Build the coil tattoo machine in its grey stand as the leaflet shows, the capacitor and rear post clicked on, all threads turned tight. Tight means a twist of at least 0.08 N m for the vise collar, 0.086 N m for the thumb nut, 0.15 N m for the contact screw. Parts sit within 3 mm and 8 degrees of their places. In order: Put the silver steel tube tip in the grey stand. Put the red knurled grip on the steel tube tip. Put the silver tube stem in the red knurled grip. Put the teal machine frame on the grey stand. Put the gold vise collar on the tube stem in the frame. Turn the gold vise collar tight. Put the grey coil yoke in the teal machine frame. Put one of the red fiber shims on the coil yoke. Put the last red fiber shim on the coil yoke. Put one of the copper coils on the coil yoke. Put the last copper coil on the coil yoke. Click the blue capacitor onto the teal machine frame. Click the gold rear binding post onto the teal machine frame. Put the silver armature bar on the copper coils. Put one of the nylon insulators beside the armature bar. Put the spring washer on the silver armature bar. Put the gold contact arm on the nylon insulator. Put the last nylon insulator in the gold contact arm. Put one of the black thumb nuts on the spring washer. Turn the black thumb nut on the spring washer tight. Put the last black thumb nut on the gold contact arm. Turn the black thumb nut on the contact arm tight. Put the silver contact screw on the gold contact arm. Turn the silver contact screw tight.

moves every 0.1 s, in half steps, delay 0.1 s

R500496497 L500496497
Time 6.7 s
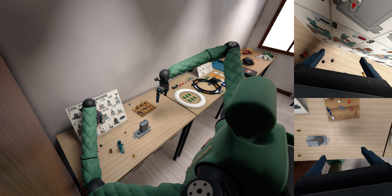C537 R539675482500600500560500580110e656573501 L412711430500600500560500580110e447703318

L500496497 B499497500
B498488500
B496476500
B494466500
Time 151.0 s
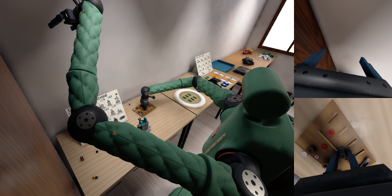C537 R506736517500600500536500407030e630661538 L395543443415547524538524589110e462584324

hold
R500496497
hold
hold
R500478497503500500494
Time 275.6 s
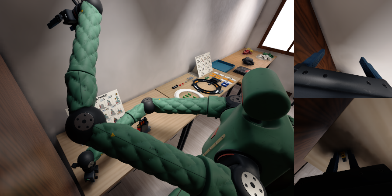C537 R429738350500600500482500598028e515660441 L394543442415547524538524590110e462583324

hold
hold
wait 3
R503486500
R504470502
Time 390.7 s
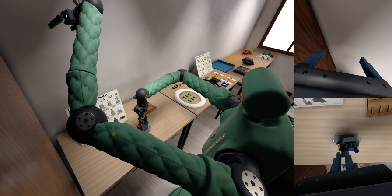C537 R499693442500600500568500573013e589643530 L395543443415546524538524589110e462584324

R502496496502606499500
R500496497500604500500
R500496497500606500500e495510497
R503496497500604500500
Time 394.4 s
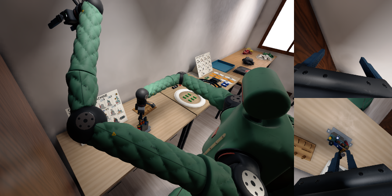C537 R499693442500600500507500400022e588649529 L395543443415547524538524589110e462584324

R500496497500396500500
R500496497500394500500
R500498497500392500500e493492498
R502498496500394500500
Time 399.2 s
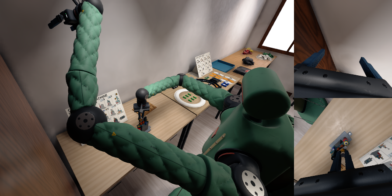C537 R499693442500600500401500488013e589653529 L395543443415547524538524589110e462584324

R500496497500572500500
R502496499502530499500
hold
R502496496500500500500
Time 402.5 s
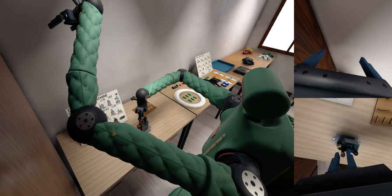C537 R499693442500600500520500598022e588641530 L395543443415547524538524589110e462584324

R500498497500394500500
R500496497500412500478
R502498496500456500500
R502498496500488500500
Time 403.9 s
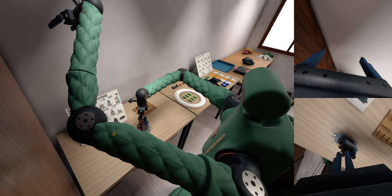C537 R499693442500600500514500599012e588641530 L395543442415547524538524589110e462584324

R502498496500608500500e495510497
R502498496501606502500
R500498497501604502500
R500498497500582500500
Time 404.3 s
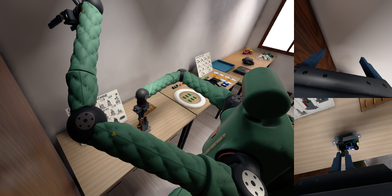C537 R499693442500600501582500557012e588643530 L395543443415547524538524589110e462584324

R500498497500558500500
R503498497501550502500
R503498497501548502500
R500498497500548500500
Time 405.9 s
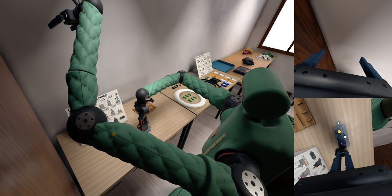C537 R499693442500600500565500424012e588647530 L395543443415547524538524589110e462584324

hold
hold
hold
R503498497501512502500
R503500497501520502500
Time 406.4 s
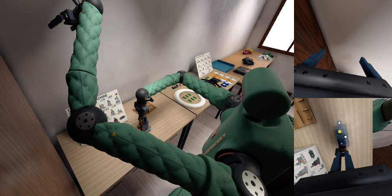C537 R499693442500600500569500428012e588647530 L395543443415547524538524589110e462584324

R503500497500514500500
hold
hold
hold
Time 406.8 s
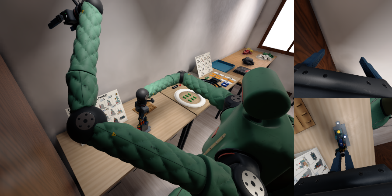C537 R499693442499600500562500422012e589647530 L395543443415547524538524589110e462584324

hold
R500498497500500500500
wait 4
R500498497500500500500
hold
hold
R502498496500500500510
hold
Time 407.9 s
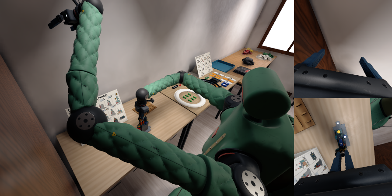C537 R499693442500600500562500422012e589647530 L395543443415547524538524589110e462584324

hold
hold
R500496497
hold
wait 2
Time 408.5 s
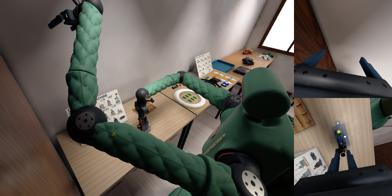C537 R499693442500600500562500422022e589647530 L395543443415547524538524589110e462584324

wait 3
R503496497501504502500
R503492497503508500500
R502480496
R502468496
R505450493
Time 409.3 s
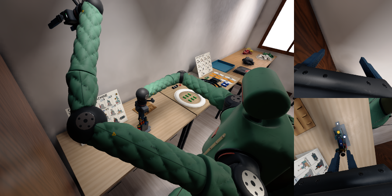C537 R499691442500600501560501420022e588646530 L395543443415547524538524589110e462584324

R508434488
R512432483
R518440478500500500538
R518454478
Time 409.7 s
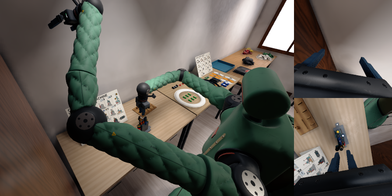C537 R501678440500600501560501420022e586640530 L395543443415547524538524589110e462584324

R516472479
R511486485
R508496491 L502498496
hold
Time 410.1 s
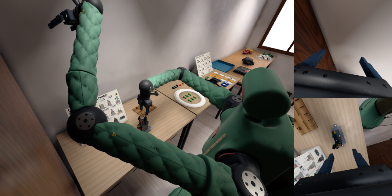C537 R504673437500600501560501420060e586638529 L395543442415547524538524589110e462584324

hold
hold
hold
hold
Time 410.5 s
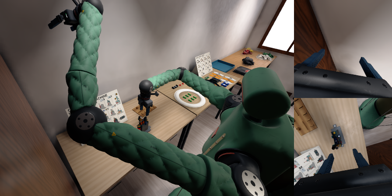C537 R504673437500600501560501420060e586638529 L395543443415547524538524589110e462584324

hold
hold
hold
hold
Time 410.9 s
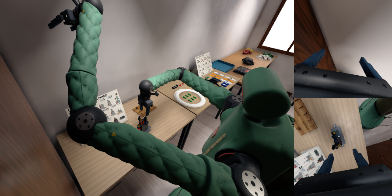C537 R504673437500600501560501420060e586638529 L395543442415547524538524589110e462584324

done
